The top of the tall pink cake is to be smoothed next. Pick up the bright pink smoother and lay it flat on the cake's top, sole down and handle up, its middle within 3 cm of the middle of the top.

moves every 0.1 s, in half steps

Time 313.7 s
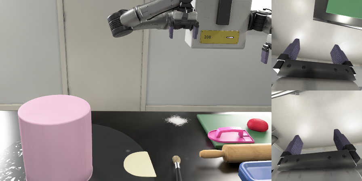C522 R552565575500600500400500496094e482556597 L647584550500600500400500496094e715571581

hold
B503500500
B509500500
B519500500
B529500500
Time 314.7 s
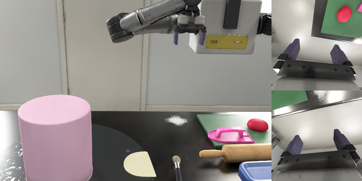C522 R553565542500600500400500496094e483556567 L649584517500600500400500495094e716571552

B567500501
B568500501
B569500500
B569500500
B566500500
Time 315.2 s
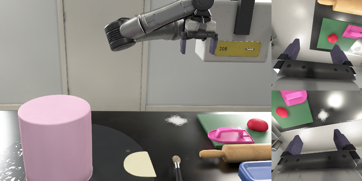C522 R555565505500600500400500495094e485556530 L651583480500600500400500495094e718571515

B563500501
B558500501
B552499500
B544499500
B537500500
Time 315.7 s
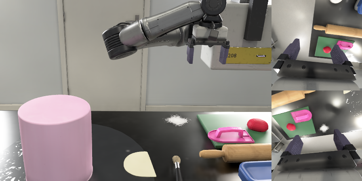C522 R556565476500600500400500495094e487556500 L652583452500600500400500495094e720571485

B528500500
B519500500
B509500500
hold
hold
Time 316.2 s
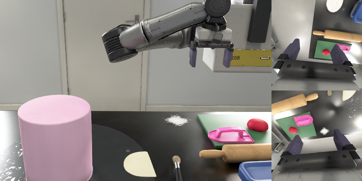C522 R557565470500600500400500495094e487556491 L653584445500600500400500495094e720571476

hold
hold
R510512502500512500460e500492500
R522524509500528500460e500484500 Le500500500
R531536514500540500460e502478498
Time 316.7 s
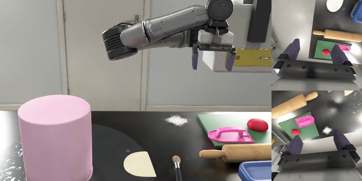C522 R560569471500600500400500509093e487554491 L653584445500600500400500495094e720571477

R537544514500548500500e506474494
R539548514500552500461e506482490
R537550516500552498500e517496485
R537550516500550498500
R535552514500550500500
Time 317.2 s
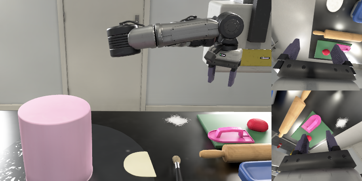C522 R570582475500600500416500554050e490552488 L653583445500600500400500495094e720571477

R535552512500552500500
R533554514500552498500
R531556514500552498500
R529554511500552500500
R527554511500552500500
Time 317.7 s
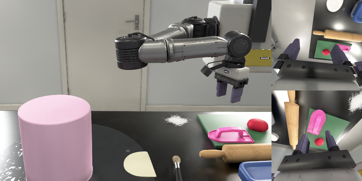C522 R579597478500600500451500587050e497559481 L653584445500600500400500495094e720571477

R525558511498552500500
R526560509498552500500e523532485
R524556509500550500500
R518546507500540500500
R512534505500528500500
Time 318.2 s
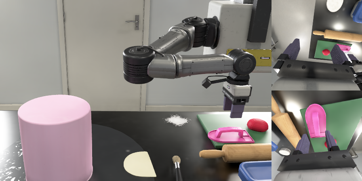C522 R585611481500600500492500600050e503568478 L653584445500600500400500495094e720571477

R506518502500516500500
hold
hold
hold
R500522498
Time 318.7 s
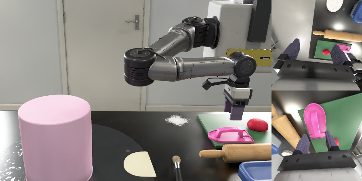C522 R585613481500600500496500600050e504570477 L653584445500600500400500495094e720571477

R500548496
R500566496500498500500
R500572496
R500558498
R500536500
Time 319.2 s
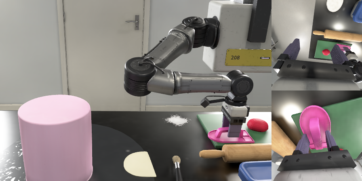C522 R585629480500600500495500600050e504579480 L653584445500600500400500495094e720571477

R500514500
R500504500
hold
R500500500500500500460
R500500500500500500460
R500500500500500500460
hold
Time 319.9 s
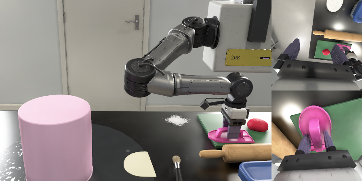C522 R585630480500600500495500600036e504580480 L653584445500600500400500495094e720571477

R500500500500500500460
hold
hold
hold
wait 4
R498476498
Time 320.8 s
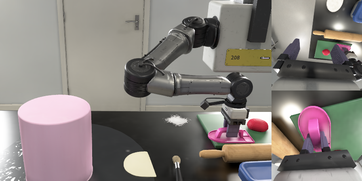C522 R585630480500600500495500600022e504580480 L653584445500600500400500495094e720571477

R494448498e492466494
R482420493e482446497
R471404487e470436507
R453402482
R439408477
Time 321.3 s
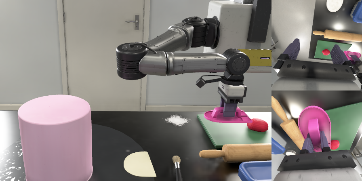C522 R577607477500600500495500600022e497566482 L653583445500600500400500495094e720571477

R427418475
R419426470
R414436466
R408444464
R404450463
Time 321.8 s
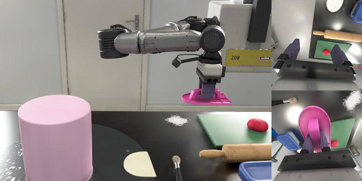C522 R554589468500600500495500600022e481556498 L653584445500600500400500495094e720571477

R402456463
R400462463
R400466461
R398470461
R396472461
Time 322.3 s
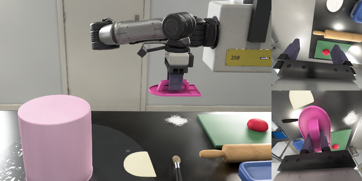C522 R527579458500600500495500600022e472553514 L653584445500600500400500495094e720571477

R396476459e486490535
R396480459
R396480459
R394484459
R394486459
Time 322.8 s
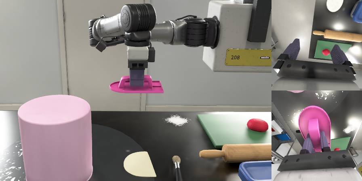C522 R498574448500600500495500600022e470552520 L653584445500600500400500495094e720571477

R394488457
R394488457
R394490457
R394492457
R398494459
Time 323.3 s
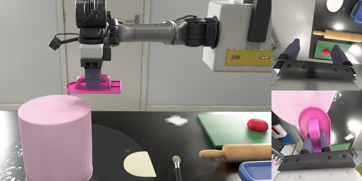C522 R469571437501600500495500600022e472551515 L653584445500600500400500495094e720571477

R408494462e522484459
R425496468e522482459
R457498480
hold
hold
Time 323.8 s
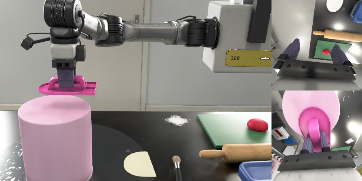C522 R456570432500600500495500600022e476548507 L653583445500600500400500495094e720571476

R502500498
R498500498
R482508491
R467522486
R463536484
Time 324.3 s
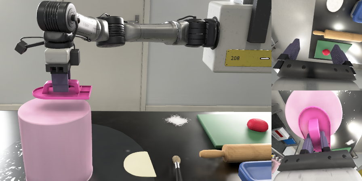C522 R451573430500600500495500600022e477548505 L653584445500600500400500495094e720571477

R465544486
R478540491
R490532496
R498520498
R500514500
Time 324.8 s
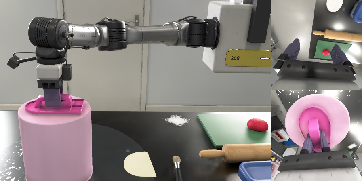C522 R447582428500600500495500600022e479551502 L653584445500600500400500495094e720571476

hold
R500504500
hold
hold
R500504500500500500528
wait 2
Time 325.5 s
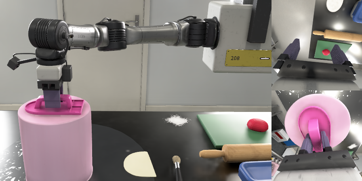C522 R447583428500600500495500600032e479551502 L653584445500600500400500495094e720571477

hold
hold
hold
R500486502
R502464502
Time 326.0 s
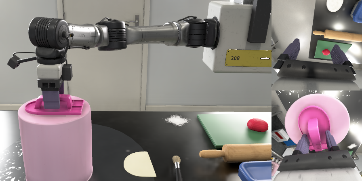C522 R447581428500600500495500600050e479551502 L653584445500600500400500495094e720571476

R506438506
R513420515
R523414525
R532418536
R536430542
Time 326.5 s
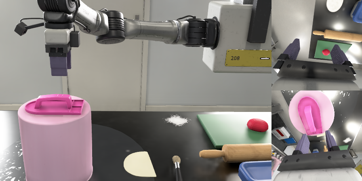C522 R453560435499600499495501600050e477545506 L653584445500600500400500495094e720571477

R534448540e482484539
R525468529e486482531
R511488513e493486514
hold
hold
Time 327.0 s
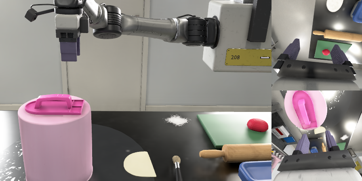C522 R457554439499600500495500600050e475541512 L653584445500600500400500495094e720571477

hold
hold
hold
hold
hold
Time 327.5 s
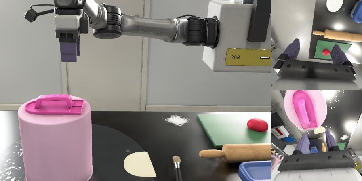C522 R457554439500600500495500600050e475541512 L653584445500600500400500495094e720571477

hold
hold
hold
hold
hold
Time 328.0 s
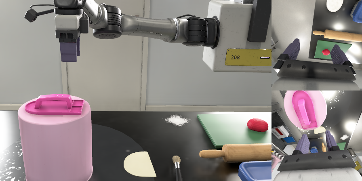C522 R457554439500600500495500600050e475541512 L653584445500600500400500495094e720571477

done
